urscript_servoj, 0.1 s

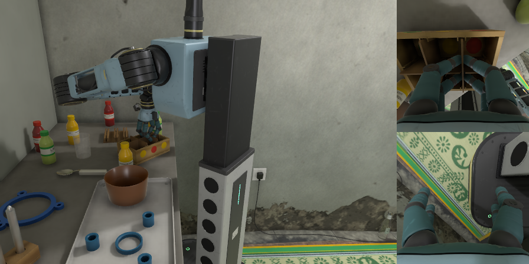R joints -19 12 -30 36 -162 27 105, -10 -258 431, -24 0 -97, 0 100 0, 112, tips 19 -66 131, 19 66 131, -19 66 131, -19 -66 131. L joints 71 17 -99 119 -114 86 6, 276 -14 866, 1 -1 -100, -14 -99 1, 0, tips 19 6 130, 19 -7 130, -19 -6 129, -19 7 129. Torso joints 722. Base. Camera -521 812 1359, 51 -77 -38, -83 -56 3
servoj([-0.3287, 0.2098, -0.5278, 0.6249, -2.8292, 0.4665, 1.8375]) # right
rq_move(0) # right
set_thumb([0.019, -0.066, 0.131]) # right
set_index([0.019, 0.066, 0.131]) # right
set_middle([-0.019, 0.066, 0.131]) # right
set_ring([-0.019, -0.066, 0.131]) # right
servoj([1.2367, 0.2882, -1.7343, 2.0688, -1.9864, 1.4996, 0.1133]) # left
rq_move(255) # left
set_thumb([0.019, 0.006, 0.130]) # left
set_index([0.019, -0.007, 0.130]) # left
set_middle([-0.019, -0.006, 0.129]) # left
set_ring([-0.019, 0.007, 0.129]) # left
set_torso([0.722])
set_base([0.000, 0.000, 0.0000])

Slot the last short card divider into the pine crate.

servoj([-0.3344, 0.2136, -0.5270, 0.6380, -2.8317, 0.4729, 1.8411]) # right
servoj([1.2329, 0.2921, -1.7306, 2.0655, -1.9775, 1.4964, 0.1134]) # left
set_thumb([0.020, 0.005, 0.130]) # left
set_index([0.019, -0.006, 0.130]) # left
set_middle([-0.019, -0.006, 0.130]) # left
set_ring([-0.019, 0.008, 0.129]) # left
set_torso([0.721])
set_base([0.000, 0.000, 0.0001])
